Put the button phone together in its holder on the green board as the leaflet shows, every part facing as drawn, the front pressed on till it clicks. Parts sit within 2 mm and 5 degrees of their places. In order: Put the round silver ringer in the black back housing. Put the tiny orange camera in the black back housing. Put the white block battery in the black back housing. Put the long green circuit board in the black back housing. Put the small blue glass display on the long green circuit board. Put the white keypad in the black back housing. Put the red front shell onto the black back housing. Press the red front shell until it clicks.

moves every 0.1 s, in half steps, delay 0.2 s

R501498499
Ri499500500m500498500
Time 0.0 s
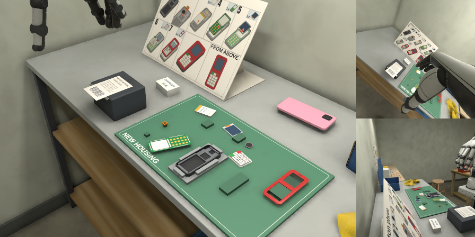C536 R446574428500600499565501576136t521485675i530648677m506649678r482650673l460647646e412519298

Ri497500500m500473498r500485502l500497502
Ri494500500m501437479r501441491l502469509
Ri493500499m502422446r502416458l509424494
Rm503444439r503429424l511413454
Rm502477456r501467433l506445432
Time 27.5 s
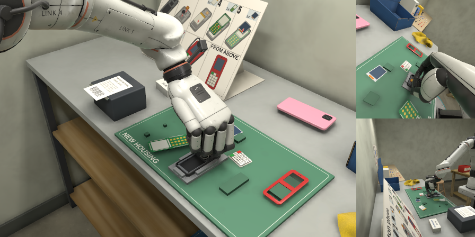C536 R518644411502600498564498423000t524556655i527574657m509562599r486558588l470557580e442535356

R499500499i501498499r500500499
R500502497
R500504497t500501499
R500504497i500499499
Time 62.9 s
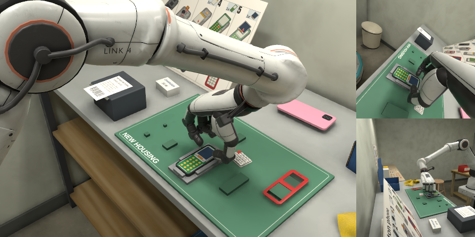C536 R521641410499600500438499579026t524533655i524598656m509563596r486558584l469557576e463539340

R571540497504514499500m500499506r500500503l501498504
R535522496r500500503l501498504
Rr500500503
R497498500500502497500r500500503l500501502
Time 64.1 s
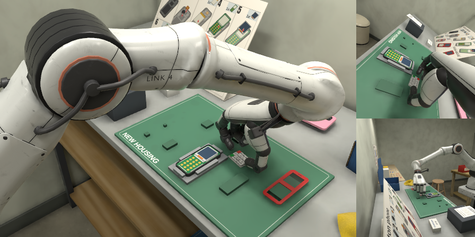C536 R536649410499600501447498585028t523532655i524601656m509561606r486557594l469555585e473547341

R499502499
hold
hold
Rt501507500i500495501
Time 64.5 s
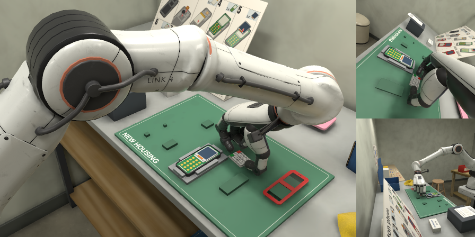C536 R536650410499600502447498585028t523532655i524601656m509561606r486557594l469555585e473547341

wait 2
Rt500499500i500499500
Rt500501499i501497499m500500499r500500499l501500499
Rt500503498i501496498m500499495r500500496l501501496
hold
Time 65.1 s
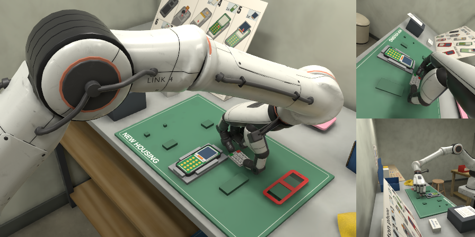C536 R536650410499600502447498585022t524536655i524598657m509561606r486557594l469555585e473547341

Ri500496499m500500495r500500496l501501496
Rm500500495r500500496l501501496
Rr500501496
R499498499m500500496r500501496l500501497
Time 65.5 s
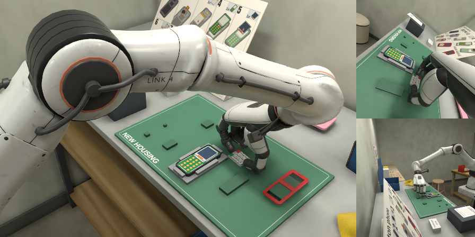C536 R536650410499600502447498585021t524536654i524596656m509561600r486557589l470557580e473547341

R499492499m500500496r500501496l500501497
R499486499t500504499i500496499m500501496l500501497
R499480499r500501497l500501497
R497476500i501496498m500502498r500502498
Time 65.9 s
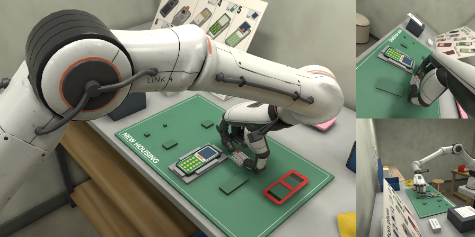C536 R536649410499600502447498585021t524537654i524597657m509561594r486558584l469558576e472547341

R497472500
R499478499
R499488499
hold
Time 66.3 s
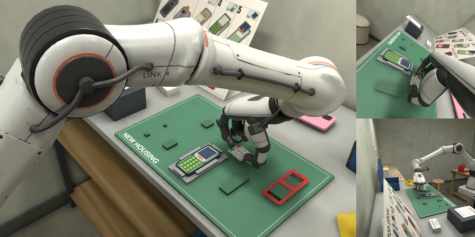C536 R536644410499600502447498585022t524536654i524596656m509563592r486559582l469559574e471545340

hold
hold
R494492497500514500500
R489484494500528500500
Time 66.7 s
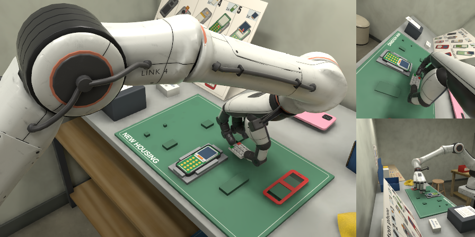C536 R536644410499600502447498585022t524536654i524596656m509563592r486559582l469559574e471545340

R479482493501536501500
R470484490501544501500
R463488489501550501500
R456488487501554499500
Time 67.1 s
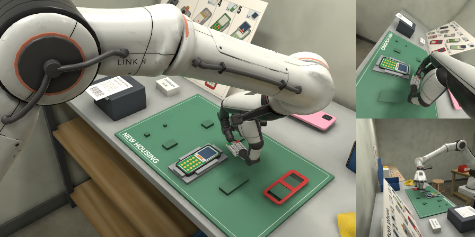C536 R532641409498600502471498596022t524537654i524596656m509563592r486559582l469559574e462536335

R452492486501554499500
R448494485503558500500
R448498485501558501500
R449500486500556500500
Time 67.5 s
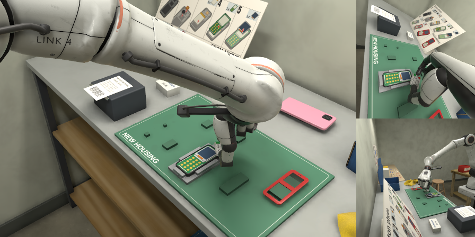C536 R522639407499600504514497599022t524537654i524596656m509563592r486559582l469559574e444525328

R455500486501552499500
R458502486501548499500
R466506489500540500500
R475506494499530499500
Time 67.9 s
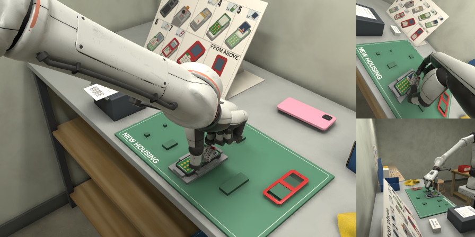C536 R513640404500600505551496586022t524537654i524596656m509563592r486559582l469559574e428520321

R482506496499522499500
R484506496500522500500
R487506496500520500500
R492506497500516500500
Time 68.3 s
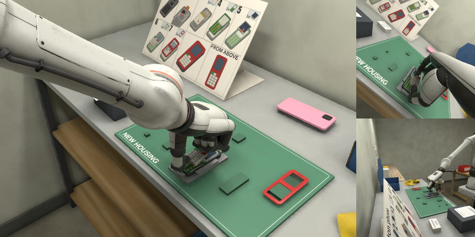C536 R508641403501600505568496573022t524536654i524596656m509563592r486559582l469559574e423519319

R494508497499514501500
R494508497499514501500
R496506499500512500500
R499506499
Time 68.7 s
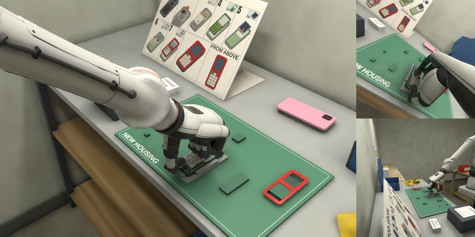C536 R507643402501600504576496565022t524536654i524596656m509563592r486559582l469559574e422519318

R499504499
hold
R499500499
hold
